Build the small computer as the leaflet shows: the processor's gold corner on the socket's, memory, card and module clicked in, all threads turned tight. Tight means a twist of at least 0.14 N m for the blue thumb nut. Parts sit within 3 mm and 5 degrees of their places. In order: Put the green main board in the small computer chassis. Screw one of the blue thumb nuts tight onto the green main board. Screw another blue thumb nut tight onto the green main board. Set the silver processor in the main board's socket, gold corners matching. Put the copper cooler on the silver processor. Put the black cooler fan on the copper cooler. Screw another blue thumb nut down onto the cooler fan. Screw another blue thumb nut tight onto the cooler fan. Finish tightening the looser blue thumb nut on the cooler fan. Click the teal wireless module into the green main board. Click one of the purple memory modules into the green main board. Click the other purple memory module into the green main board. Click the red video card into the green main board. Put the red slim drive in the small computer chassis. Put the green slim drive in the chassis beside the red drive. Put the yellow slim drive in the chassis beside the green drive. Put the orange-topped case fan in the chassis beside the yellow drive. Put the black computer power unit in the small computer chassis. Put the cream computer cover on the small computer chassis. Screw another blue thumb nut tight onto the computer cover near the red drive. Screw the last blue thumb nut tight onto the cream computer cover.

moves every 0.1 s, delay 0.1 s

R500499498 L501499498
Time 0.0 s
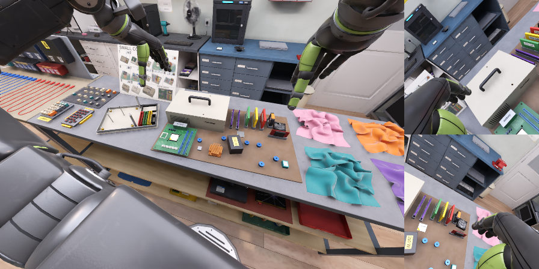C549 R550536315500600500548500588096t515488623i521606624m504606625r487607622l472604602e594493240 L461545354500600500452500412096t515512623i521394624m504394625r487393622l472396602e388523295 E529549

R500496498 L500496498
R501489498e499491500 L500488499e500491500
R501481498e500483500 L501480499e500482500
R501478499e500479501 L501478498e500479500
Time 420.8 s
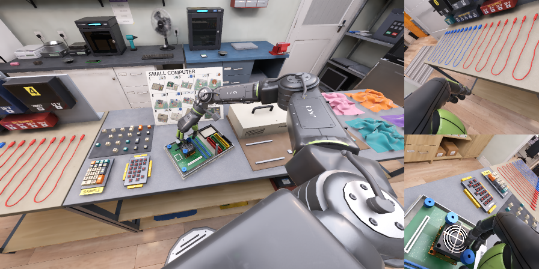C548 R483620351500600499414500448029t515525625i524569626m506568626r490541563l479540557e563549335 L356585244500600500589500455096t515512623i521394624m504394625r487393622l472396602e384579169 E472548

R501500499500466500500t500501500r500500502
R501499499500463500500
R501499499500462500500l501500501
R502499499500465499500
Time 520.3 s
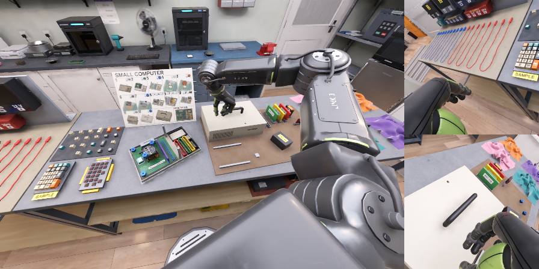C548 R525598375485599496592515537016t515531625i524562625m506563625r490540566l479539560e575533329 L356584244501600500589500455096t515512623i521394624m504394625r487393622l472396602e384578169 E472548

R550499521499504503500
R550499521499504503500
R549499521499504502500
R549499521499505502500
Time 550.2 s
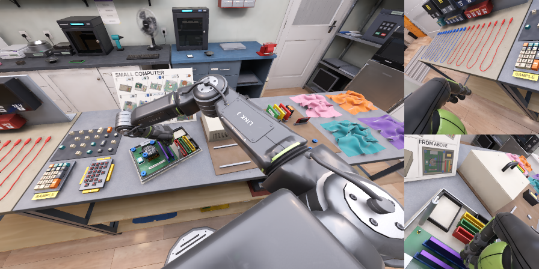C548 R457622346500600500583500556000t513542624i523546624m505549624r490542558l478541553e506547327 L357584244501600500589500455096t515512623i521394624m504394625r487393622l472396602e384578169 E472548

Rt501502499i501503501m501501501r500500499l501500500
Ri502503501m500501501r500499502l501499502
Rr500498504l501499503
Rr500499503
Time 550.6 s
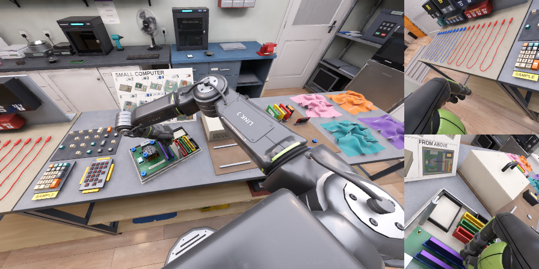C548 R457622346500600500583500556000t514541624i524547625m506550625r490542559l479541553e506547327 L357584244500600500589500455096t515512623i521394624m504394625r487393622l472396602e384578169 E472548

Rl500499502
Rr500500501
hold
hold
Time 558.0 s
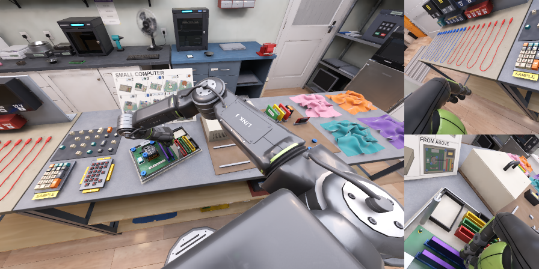C548 R456625347500600501583499556000t513542623i524544623m505550624r490541560l478540554e505549327 L356584244500600500589500455096t515512623i521394624m504394625r487393622l472396602e384578170 E472548

R501516499l501501498
R501517498t505520492i497494497m502491496r500501498l501501498
hold
hold
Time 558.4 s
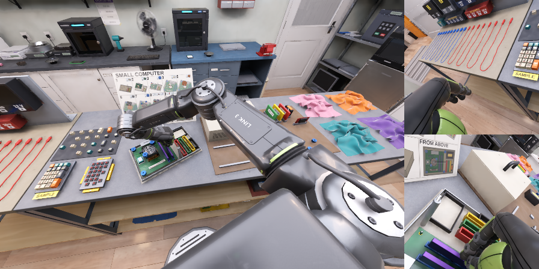C548 R456625348500600502583499556000t512542624i522544624m507550625r490542557l479541552e504549327 L356584244500600500589500455096t515512623i521394624m504394625r487393622l472396602e384578170 E472548

Rr500501498l500501499
hold
hold
R501512496
R502506496
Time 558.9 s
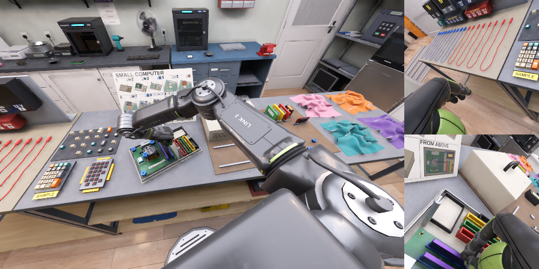C548 R456625348500600502583499556000t512542624i522544624m508550625r490543556l478542551e505549327 L356584244500600500589500455096t515512623i521394624m504394625r487393622l472396602e384578170 E472548

R502503496i499493497
R502501496t505520492m497491495
R501499497
R501498498i497494497
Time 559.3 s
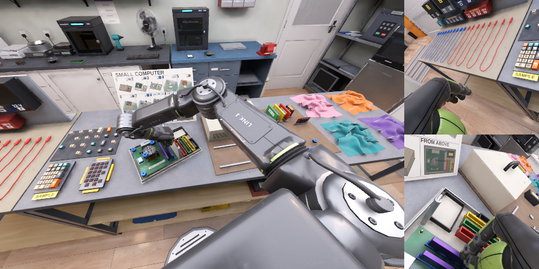C548 R457624347500600500583499556000t513544623i524544623m506551625r490543556l478542551e505548326 L356584244500600500589500455096t515512623i521394624m504394625r487393622l472396602e384578169 E472548

R502498498t504517493i497495498
R502496498t504517493i497494497
R501494499t504517493
R501493500t503509497i499500499m500494497r500500501l500499501
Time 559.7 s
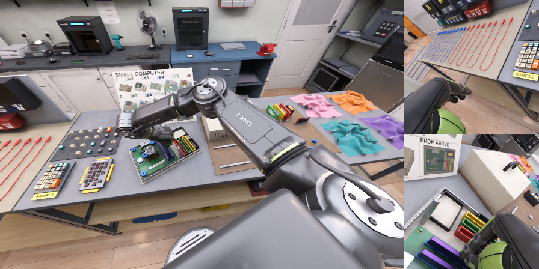C548 R457623346500600500583500556000t513545623i524544624m506551625r490543556l478542551e506547326 L357584244500600500589500455096t515512623i521394624m504394625r487393622l472396602e384578169 E472548

R502495500t503508497i498501500r500499502l500499502
Rt503515494i497497498m500491495
Rt504517492i497494497m499490494
Rt504517493i498493497m499490495r499500499l500500499
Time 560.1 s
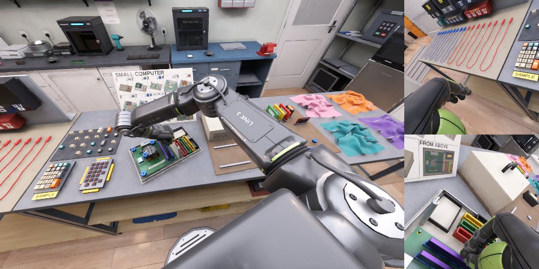C548 R457622346500600500583500556000t513545623i523547624m506552625r490542558l478541552e506547326 L357584244501600500589500455096t515512623i521394624m504394625r487393622l472396602e384578169 E472548

hold
Rt503509497i499497499m501493497r500501498l500501498
R501499499t503500500i501502501m500498499r500501498
Rt503500499r500501500l501500501
R502497500t503500499m499498499r500499503l501499503e498497499
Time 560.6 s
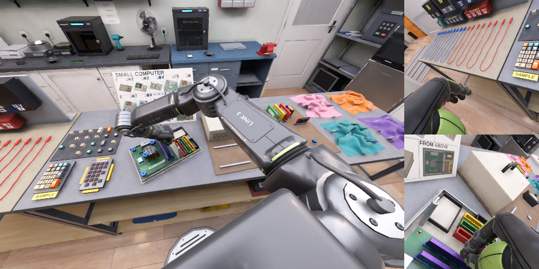C548 R457622346500600500583500556000t513544623i524549625m506552626r490543555l478542550e506547326 L357584244500600500589500455096t515512623i521394624m504394625r487393622l472396602e384578169 E472548

R507487500500498500500t502501499e504488502
R515476500500496500500r500499503l501499503
R532477502500494500500r500499502
R545482503500491500500
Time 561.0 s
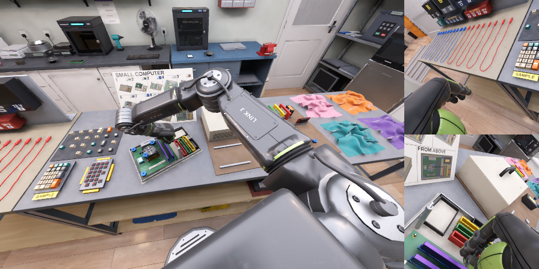C548 R461616346500600500580499560000t514543623i524549625m505552626r490542559l479541554e514539330 L357585244501600500589499455096t515512623i521394624m504394625r487393622l472396602e385578169 E472548

R552485504500489500500
R552485504499488500500m500498499
R550485504499489500500
R550484503500489500500
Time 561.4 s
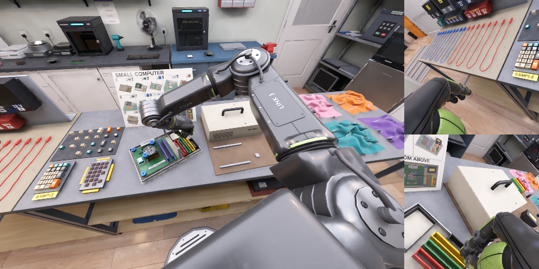C548 R483609348500600500569500572000t514543623i524549625m505552626r490541560l479540555e538531335 L356584244500600500589500455096t515512623i521394624m504394625r487393622l472396602e384578169 E472548

R551485503500489499500
R551485504500489499500
R551485504500489500500
R551484504500489500500
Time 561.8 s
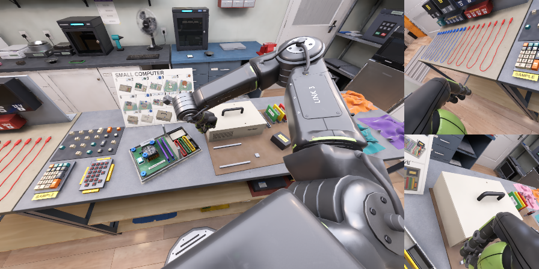C548 R505602350500600500555500583000t514543623i524549625m505552625r490541560l479540555e566527331 L356584244501600500589500455096t515512623i521394624m504394625r487393622l472396602e384578169 E472548

R551485504500489499500
R550485503500489500500
R549485503500488500500
R551485503500488499500
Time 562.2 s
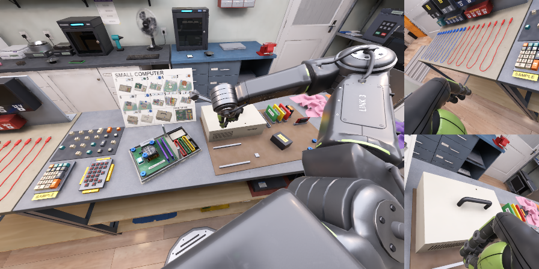C548 R526596352499600500540500592000t514543623i524549625m505552625r490541560l479540555e595533317 L356584244501600500589499455096t515512623i521394624m504394625r487393622l472396602e384578169 E472548

R551486503500489499500m500497499
R550485503500489500500t502502500
R550485504500489500500
R548486504500489499500
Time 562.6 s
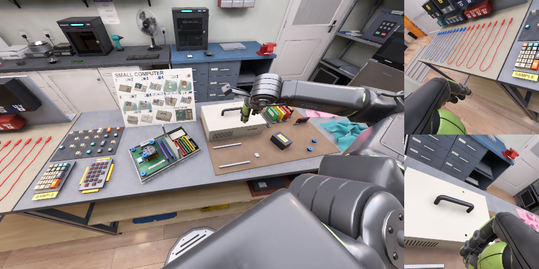C548 R548589353499600500523501597000t514543623i524549625m506551626r490541560l479540555e614552296 L356584244500600500589500455096t515512623i521394624m504394625r487393622l472396602e384578169 E472548

R539489502500491499500
R526492501500494500500
R513495501
R503499501500499499500
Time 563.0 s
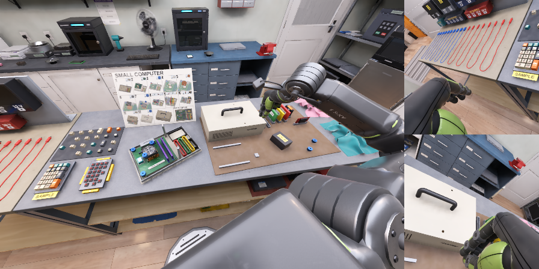C548 R563585355499600500512501599000t514543623i524550625m506551626r490541560l479540555e618561286 L356584244500600500589500455096t515512623i521394624m504394625r487393622l472396602e383578169 E472548

hold
hold
R500499499
hold
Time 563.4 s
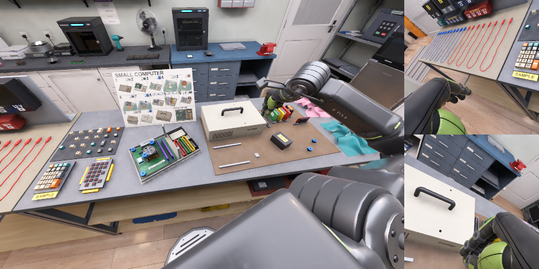C548 R563585355500600500511500599000t514543623i524550625m506551626r490541560l479540555e618561286 L356584244500600500589500455096t515512623i521394624m504394625r487393622l472396602e384578169 E472548

Ri499499499 L504499506500501500500
L511497519500502500500
L516495529501503501500
Ri500499500 L519495535501504501500
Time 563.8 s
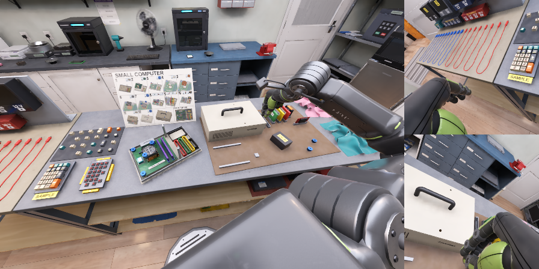C548 R563585355500600500512500599000t514543624i524550625m506551626r490541560l479540555e618561286 L360583251500600500588500452096t515512623i521394624m504394625r487393622l472396602e380570171 E472548

L519496535501504501500
L518497530501503500500e493410507
L517499528502503500500e500419517
L519501532502504500500e502434530
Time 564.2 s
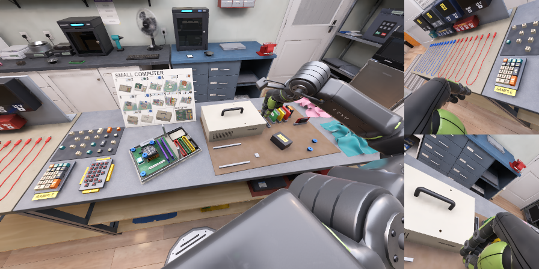C548 R563585355500600500512500599000t514543624i524550625m506551626r490541560l479540555e618561286 L368583265498600501585502448096t515512623i521394624m504394625r487393622l472396602e376534176 E472548

Rt502503499 L520502536502504500500e503447540
L520504535501504500500e502462542
L516503528501504500500e502478533
L510502518e501488521
